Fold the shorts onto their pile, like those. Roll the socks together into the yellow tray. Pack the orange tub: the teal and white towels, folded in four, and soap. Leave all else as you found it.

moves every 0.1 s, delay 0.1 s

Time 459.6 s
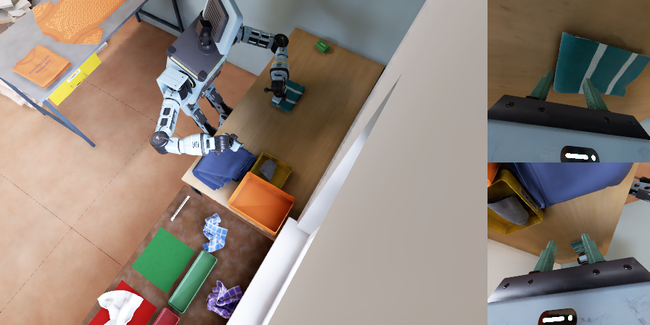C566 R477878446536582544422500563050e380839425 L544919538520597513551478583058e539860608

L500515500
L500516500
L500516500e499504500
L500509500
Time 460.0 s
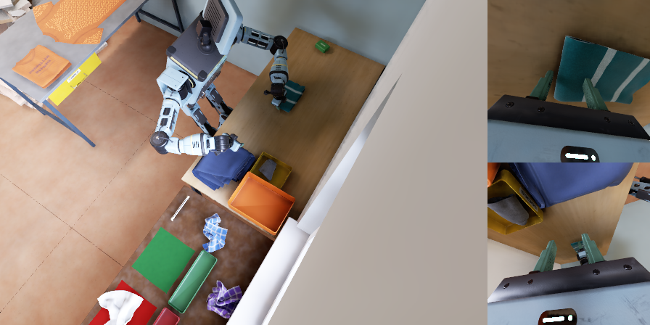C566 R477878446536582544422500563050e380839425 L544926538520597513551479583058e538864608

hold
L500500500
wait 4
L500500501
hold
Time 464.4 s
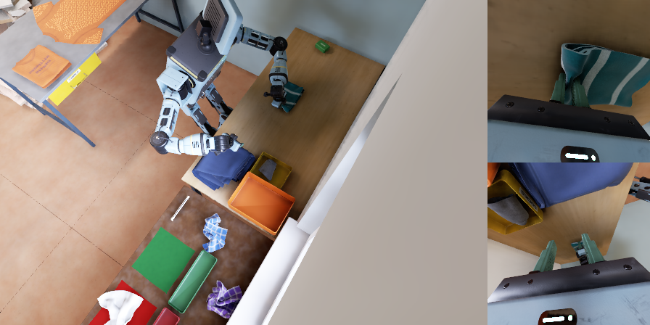C566 R477878446536582544422500563050e380839425 L544928538522596515550476583013e538865606

L500503500500500500494
L500503500500500500494
L500503500500500500494
L500502500
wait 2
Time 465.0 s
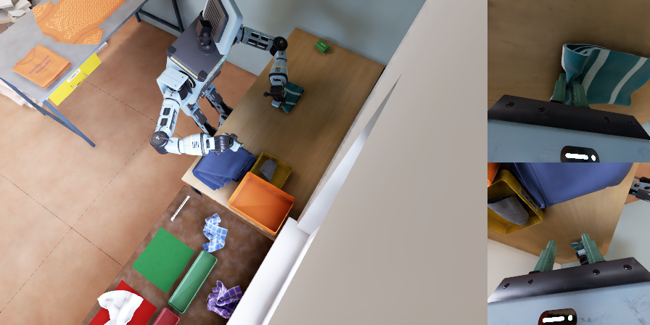C566 R477878446536582544422500563050e380839425 L544928538522596515550475583012e538864606

hold
L503489505499500501500
L506475509
L508469511498500502500
L507468511498501502500
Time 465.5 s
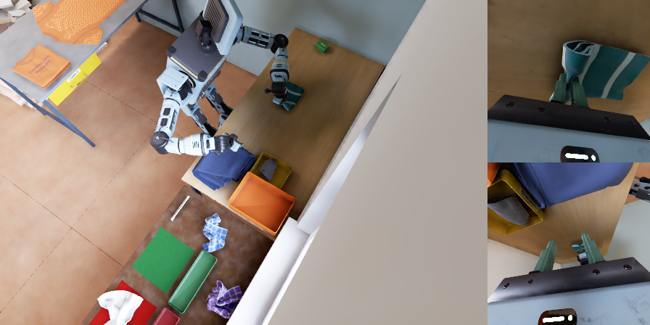C566 R477878446536582544422500563050e380839425 L546921541521597514550477583011e539862609

L507468511
L508468511499500501500e504482514
L510468512e503481515
L511469514e502483514
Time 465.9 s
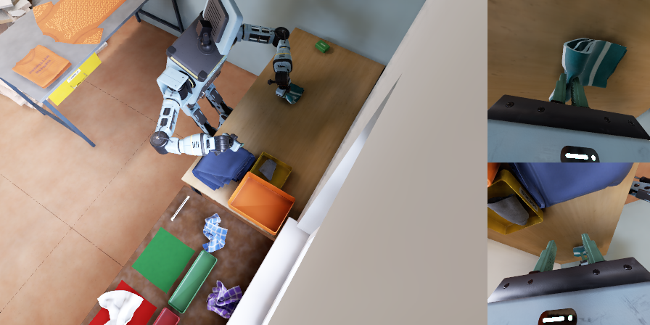C566 R477878446536582544422500563050e380839425 L550906546519597511551480584011e541855616

L511469514
L512470514
L512469513e501482512
L512469513e500475514
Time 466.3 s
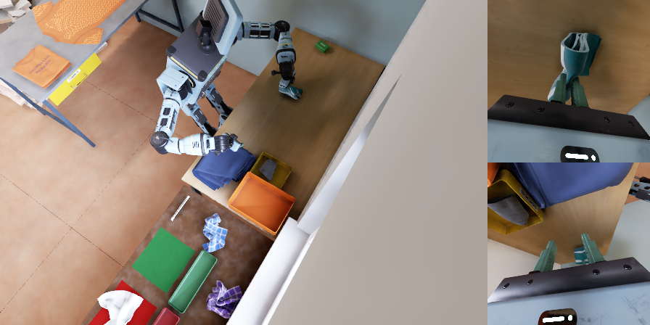C566 R477878446536582544422500563050e380839425 L555893552519597512551480584011e542848622

L512469514e499476514
L512469513500501501500e499477511
L506473505500506501500e499477506
L501472495500510500500e500481497
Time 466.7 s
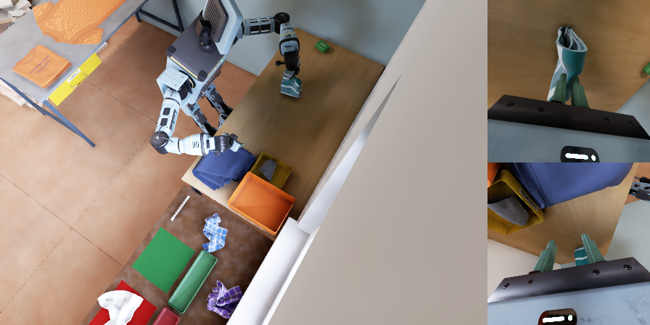C566 R477878446536582544422500563050e380839425 L560880558519598511553480583011e541838627

L499472491501512500500e500481493
L498474491501513501500e499479493
L499473491500514501500e498479495
L499475492500514501500e498481494
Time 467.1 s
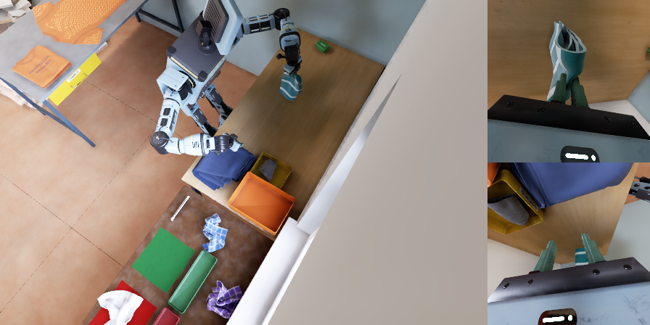C566 R477877446536582544422500563050e380839425 L559867554520598509567480571011e541829625

L498482491501514500500e497481496
L498487491502515498500
L498489491502516497500
L497493491502516498500
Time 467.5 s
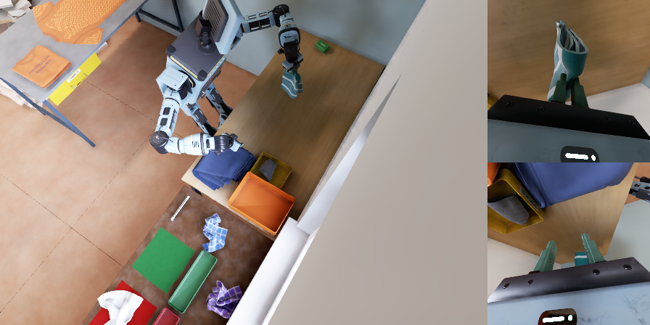C566 R477878446536582544422500563050e380838425 L559860550523597506581478554011e540821623

L498490491502515498500
L498490492502515498500
L497490491502516498500
L497490491502516497500
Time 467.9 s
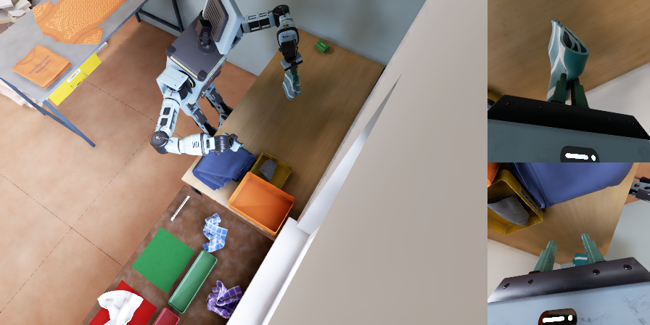C566 R477878446536582544422500563050e380838425 L558856547527596503591474533011e540819621

L497490491503515497500
L497490491503515498500
L498490491502515498500
L498490491502516498500e499494497
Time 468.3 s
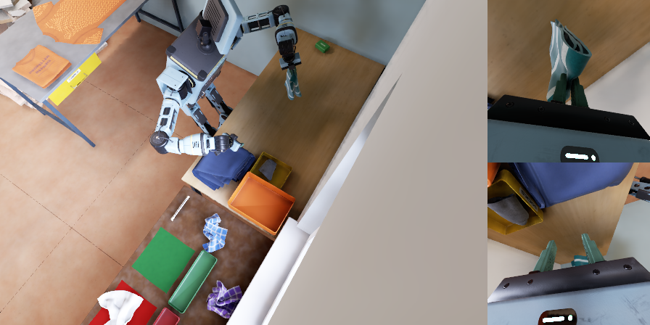C566 R477878446536582544422500563050e380838425 L556851542531595500595469510011e540817618

L497490491502516498500e498493496
L497491491502514497500e498493496
L499496495501509498500
hold
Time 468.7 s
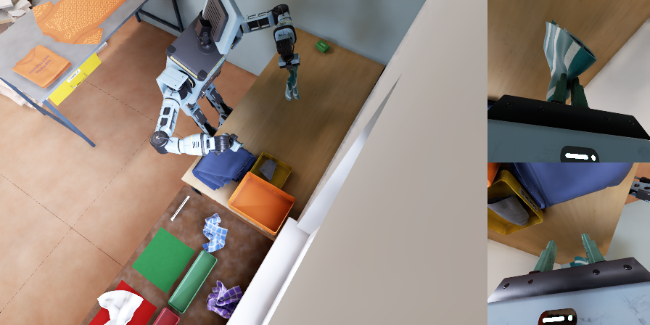C566 R477878446536582544422500563050e380838425 L555847539534594496593466488010e539814616

L500499500
hold
hold
L500500500
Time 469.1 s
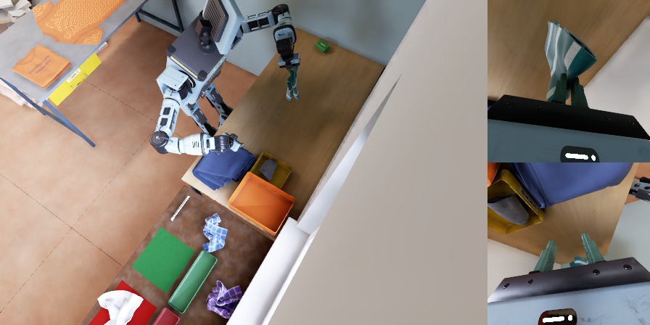C566 R477878446536582544422500563050e380838425 L555847539534594495593466488010e539814616

hold
hold
hold
hold
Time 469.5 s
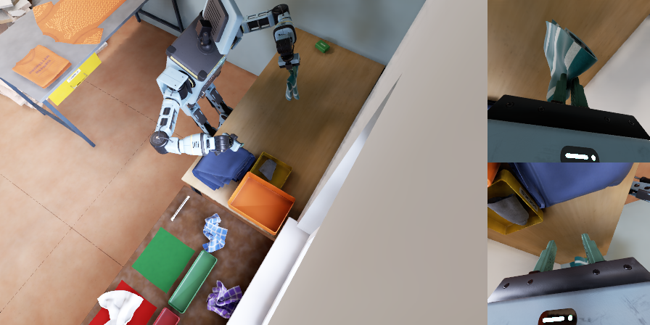C566 R477878446536582544422500563050e380838425 L555847539534594495593466488010e539814616

hold
hold
hold
hold
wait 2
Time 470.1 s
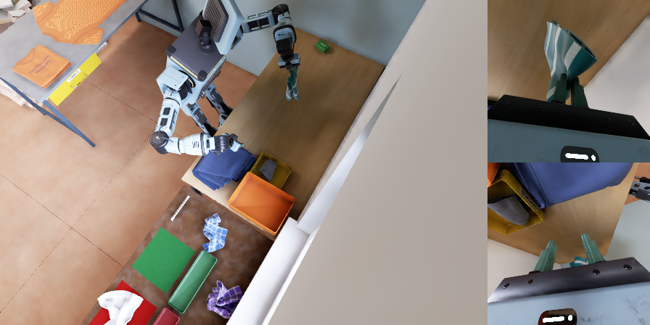C566 R477878446536582544422500563050e380838425 L555847539534594495593466488010e539814616

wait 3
B501499499
B502495496
B504489492
B506484489
